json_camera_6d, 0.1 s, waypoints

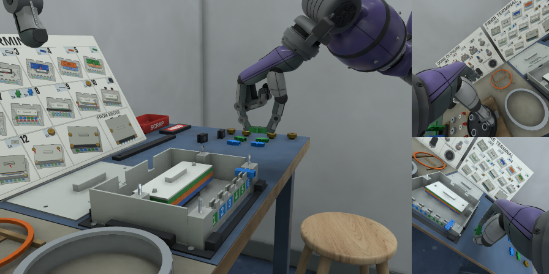R 93 -23 636, 1 97 25, -93 -9 36, 16, tips 15 26 125, 15 68 126, 7 45 63, -10 42 56. L -162 -74 251, 1 97 25, 90 10 -41, 96, tips 15 12 123, 21 -106 124, 4 -106 125, -13 -107 122. Base. Camera 245, -1 -97 -25
{"right": {"position": [0.093, -0.023, 0.636], "rotation": [-0.373, 0.235, -0.897, -0.928, -0.088, 0.363], "gripper": 0.016, "thumb": [0.015, 0.026, 0.125], "index": [0.015, 0.068, 0.126], "middle": [0.007, 0.045, 0.063], "ring": [-0.010, 0.042, 0.056]}, "left": {"position": [-0.162, -0.074, 0.251], "rotation": [0.427, -0.230, 0.875, 0.904, 0.100, -0.415], "gripper": 0.096, "thumb": [0.015, 0.012, 0.123], "index": [0.021, -0.106, 0.124], "middle": [0.004, -0.106, 0.125], "ring": [-0.013, -0.107, 0.122]}, "base": [0.000, 0.000, 0.000]}

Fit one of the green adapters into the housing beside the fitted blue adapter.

{"right": {"position": [0.062, -0.011, 0.568], "rotation": [-0.365, 0.237, -0.900, -0.931, -0.085, 0.355], "gripper": 0.000, "thumb": [0.016, 0.036, 0.122], "index": [0.016, 0.057, 0.124], "middle": [0.007, 0.045, 0.063], "ring": [-0.010, 0.042, 0.056]}, "left": {"position": [-0.162, -0.074, 0.251], "rotation": [0.427, -0.230, 0.874, 0.904, 0.100, -0.415], "gripper": 0.096, "thumb": [0.015, 0.012, 0.123], "index": [0.021, -0.106, 0.124], "middle": [0.004, -0.106, 0.125], "ring": [-0.013, -0.107, 0.122]}, "base": [0.000, 0.000, 0.001]}
